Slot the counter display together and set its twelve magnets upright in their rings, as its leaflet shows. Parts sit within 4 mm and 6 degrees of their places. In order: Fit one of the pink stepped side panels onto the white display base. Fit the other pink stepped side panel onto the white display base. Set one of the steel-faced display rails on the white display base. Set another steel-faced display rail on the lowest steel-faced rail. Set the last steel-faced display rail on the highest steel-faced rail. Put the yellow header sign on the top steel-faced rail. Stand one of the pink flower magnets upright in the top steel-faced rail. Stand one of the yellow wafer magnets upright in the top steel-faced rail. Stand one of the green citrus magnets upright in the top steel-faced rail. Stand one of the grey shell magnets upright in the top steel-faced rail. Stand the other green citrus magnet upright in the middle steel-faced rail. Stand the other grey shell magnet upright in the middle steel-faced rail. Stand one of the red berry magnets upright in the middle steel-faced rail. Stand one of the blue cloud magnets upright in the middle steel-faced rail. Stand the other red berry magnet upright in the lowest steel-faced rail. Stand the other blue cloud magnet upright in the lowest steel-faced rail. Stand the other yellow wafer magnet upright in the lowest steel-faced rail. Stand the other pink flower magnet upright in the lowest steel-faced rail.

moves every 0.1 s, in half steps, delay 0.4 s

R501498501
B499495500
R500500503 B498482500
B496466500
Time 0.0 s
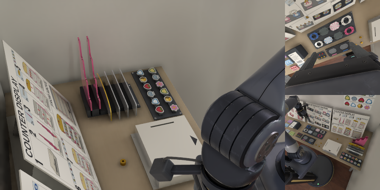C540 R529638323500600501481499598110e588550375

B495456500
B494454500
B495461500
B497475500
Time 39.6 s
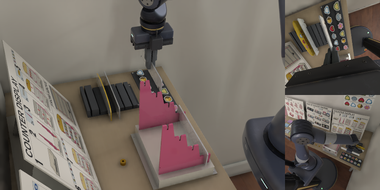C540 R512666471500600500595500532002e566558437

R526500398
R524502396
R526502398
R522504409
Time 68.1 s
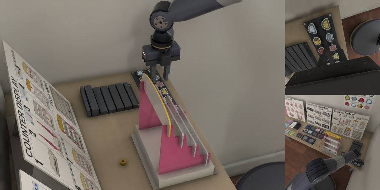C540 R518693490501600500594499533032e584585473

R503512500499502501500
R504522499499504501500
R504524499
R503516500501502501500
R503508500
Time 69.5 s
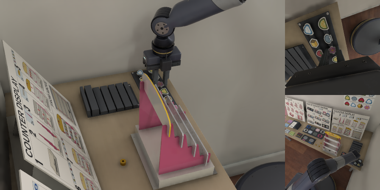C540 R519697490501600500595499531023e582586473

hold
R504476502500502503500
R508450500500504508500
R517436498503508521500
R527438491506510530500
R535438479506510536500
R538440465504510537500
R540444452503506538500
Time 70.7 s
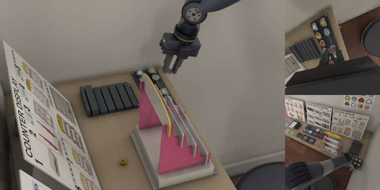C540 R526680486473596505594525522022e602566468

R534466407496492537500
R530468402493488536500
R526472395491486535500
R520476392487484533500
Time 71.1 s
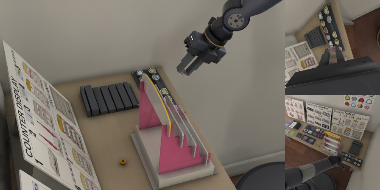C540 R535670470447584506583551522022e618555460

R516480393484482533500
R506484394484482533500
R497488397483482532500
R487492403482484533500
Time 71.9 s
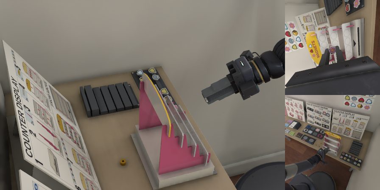C540 R543660428413546482542588523022e622554446

R458504466483498526500
R461504479488500519500
R469506487
R485502495497500503500
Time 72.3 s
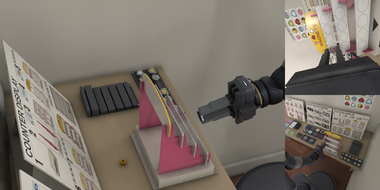C540 R538659412407524471521597513022e606564434

hold
hold
hold
hold
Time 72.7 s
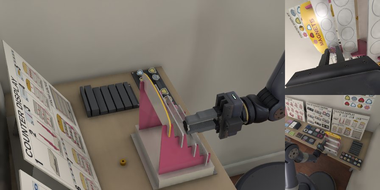C540 R528660405405505469505600503022e596574429

R500500503
hold
hold
R500498503
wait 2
R496498501
R492500500
R489500500501502501500
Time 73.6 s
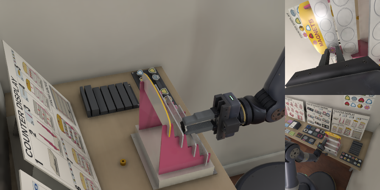C540 R527660405405505469504600502022e595575429

R489500500501502501510
R494500500501500499504
hold
R500498500
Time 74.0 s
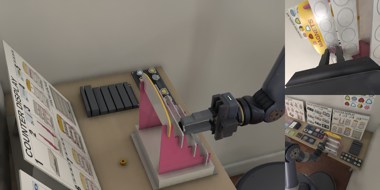C540 R526660405405505469504600502022e595575429

R497498500
hold
R499500501
R497500500
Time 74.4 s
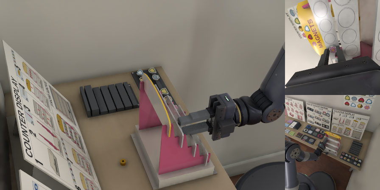C540 R525661405405505469504600503026e595575429

R497498500
R499498501
hold
hold
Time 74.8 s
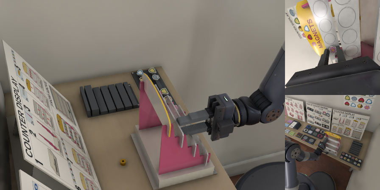C540 R524661404405505469504600503026e595575429

R503500503
R506500503
R511500503
R515498505
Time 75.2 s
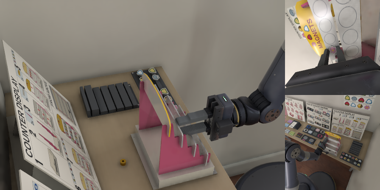C540 R523660404405505469504600503026e595575429

hold
hold
hold
R521496511502500496500
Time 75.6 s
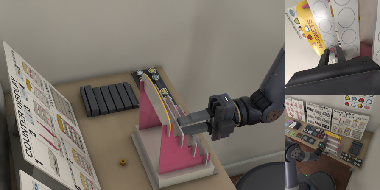C540 R525661405405505469505600503026e595575429

R542494519506500492500
R551492529512500484500
R548492537517500474500
R543494553518502470500
R538496565521506470500
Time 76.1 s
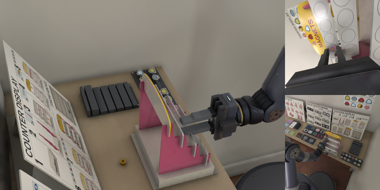C540 R527661405405507469506600504026e596574429

R529500576521508470500
R522502586518510470500
R512506593517514468500
R503508598515516470506
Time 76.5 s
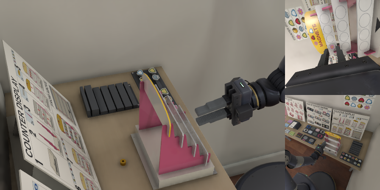C540 R537659413408526472522596514026e608562437

R493510602515516470500
R486512606514516468500
R479516604511516468500
R472520602508516468500
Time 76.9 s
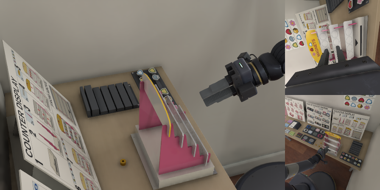C540 R542660431415549484545586525026e623553448

R466522602507514466500
R462524600506510465500
R459528597503508465500
R456532592501506466500
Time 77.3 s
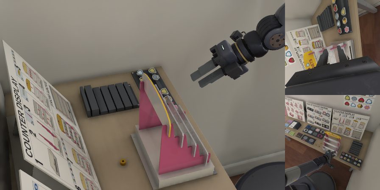C540 R540663453427569499566570526032e627552455

R451534586500502465500
R447538576500498465500
R443542566500496465500
R443544553497492464500
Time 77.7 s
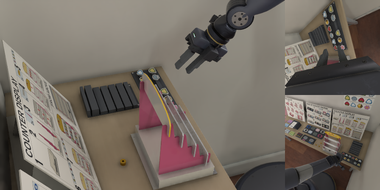C540 R533667471445583506582553523032e618555461

R443546539497488467500
R447546525497488470500
R454544509495488474500
R463540498495488480500
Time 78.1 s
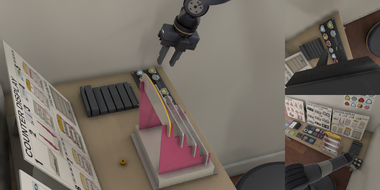C540 R520676490472596506594526523032e600567470

R476534495498490489500
R489528497
R499516499500498500500
R501504499500500500500
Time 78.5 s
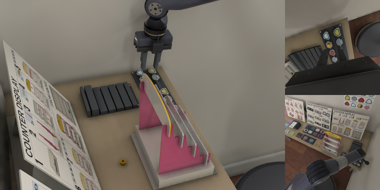C540 R509686496495600501595505531032e583587475

hold
hold
hold
hold
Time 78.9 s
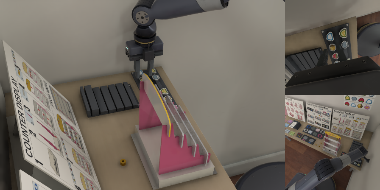C540 R505693496501600500593499536032e577596476

hold
R501498499
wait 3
R503508500500504500500
R504520502500508500500
R504524502
R501518501
hold
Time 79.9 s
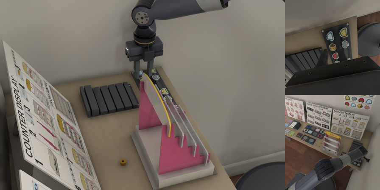C540 R505693496501600500593499535032e577596476

R501500499
R503498500500500500486
hold
hold
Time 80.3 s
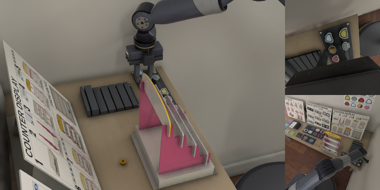C540 R505697496501600500595499532032e576598476

R501498499
hold
R501498499501500501495
hold
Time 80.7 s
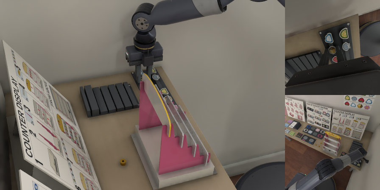C540 R505698496501600500595499532023e576598476

hold
hold
R507476502500502503500
R513452502501504504500
R527438503504508516500
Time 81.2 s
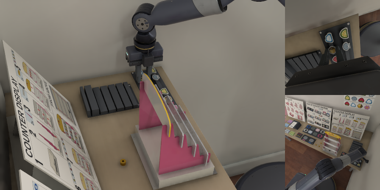C540 R505698496500600500595499532022e576598476

R543440499506512524500
R553438487506512530500
R556442476506510533500
R557446461506508533500
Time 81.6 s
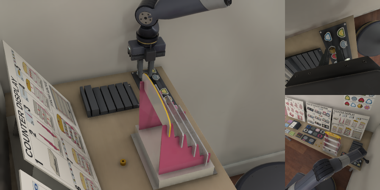C540 R506693496499600501595501531022e578593476

R557450447504506534500
R555454436503502536500
R551458429501498537500
R547462421500496535500
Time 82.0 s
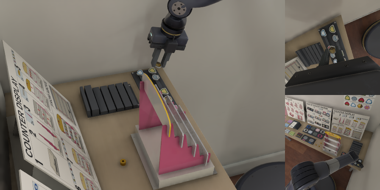C540 R518679492474596507594524523022e594572472

R543466417497494535500
R539470413496492537500
R532474411494490535500
R527478405492486532500
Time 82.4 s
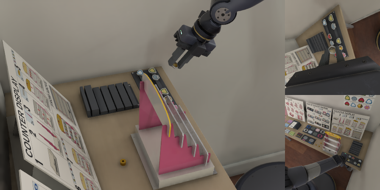C540 R529669478449586509585548523022e613558463

R521480402489484532500
R515482404486484532500
R510484407486484532500
R501488409485484530500
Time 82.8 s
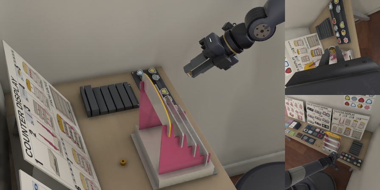C540 R537663459428570503568569526022e625552457

R492492415483484529500
R484496420482486530500
R478498428479488530500
R467500438479490530500
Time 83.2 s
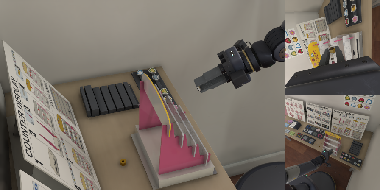C540 R540659439414551489547585525022e625552451

R460502447479492530500
R456504461480496529500
R460504474483498523500
R465504483491498514500
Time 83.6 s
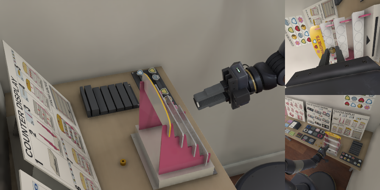C540 R536659423407528475525596516022e612559444

R471504489497500506500
R483502496500500503500
hold
R501498501
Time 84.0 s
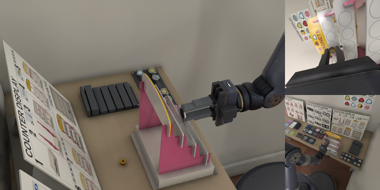C540 R527660415405507470506600503022e596571437

hold
hold
R499498501
R494500500
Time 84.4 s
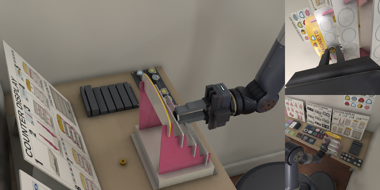C540 R524660414405505469504600503022e593574436

R492500500
R494500500500500500510
R499500501500500500504
hold
R499500501
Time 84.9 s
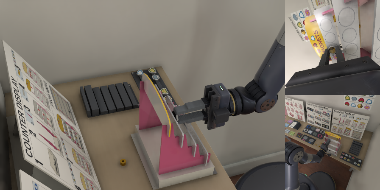C540 R523660413405505469504600503022e593574436

R497498500
R497498500
hold
R497500500
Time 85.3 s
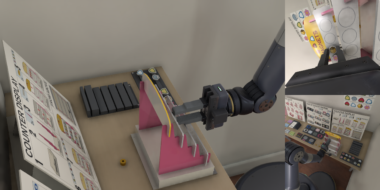C540 R522660413405505469504600503026e593575436

hold
hold
R501498501
hold
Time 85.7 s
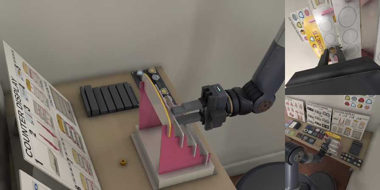C540 R521660413405505469504600503026e592575436

hold
hold
hold
R500500503
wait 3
R504500502
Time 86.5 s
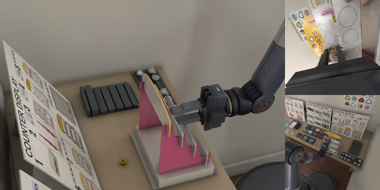C540 R521660413405505469504600503026e592575436

R506500503
R510498505
R513498505
R511498503
hold
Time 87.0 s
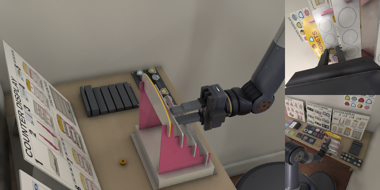C540 R521661413405505469504600503027e592575436

hold
R501498501
R506498503
R521496511502500496500
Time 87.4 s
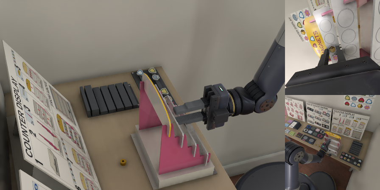C540 R523661414405505469504600503026e592575436

R537494517506502492500
R547492528512502484500
R549492539518504475500
R546494553521506473500
R538496563521508470500
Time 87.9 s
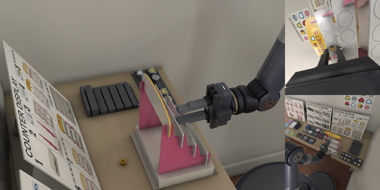C540 R525660415405507470507600504026e593574436

R529500573521510470500
R522502583520512471500
R513506591520516471500
R504506596517518471506
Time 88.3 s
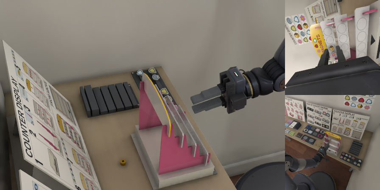C540 R536659424407528475524596517026e606562442

R497510600515518470500
R491512603513518469500
R484516604511516468500
R478518607510516466500
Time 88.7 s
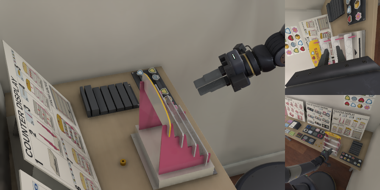C540 R540660442414550490546585526028e621554451

R473522606507514466500
R470524601506512468500
R466528602503510465500
R466530599500508465500
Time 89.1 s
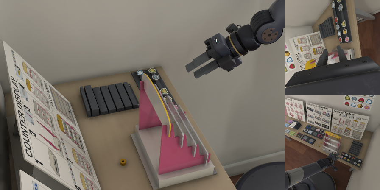C540 R537663464428569505568569527032e626552457

R462534592499504466500
R460538583497502464500
R459542573496498463500
R459544562494494464500
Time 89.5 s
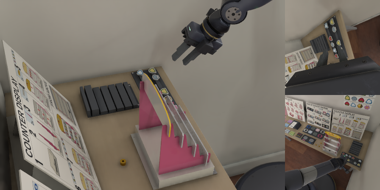C540 R531669485449585512585548522032e617556464

R463546545493492466500
R465548532492490467500
R470546517491488473500
R477540505492490477500
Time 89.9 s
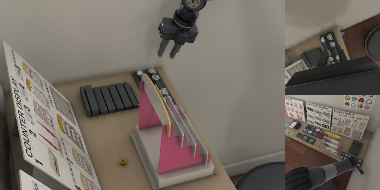C540 R523676501470595510594527521032e601567474

R487536498495492486500
R494530497497496494500
R499514499
hold
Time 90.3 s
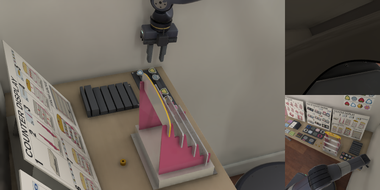C540 R514687509496600502596504528032e586585481

R501498499
hold
hold
hold
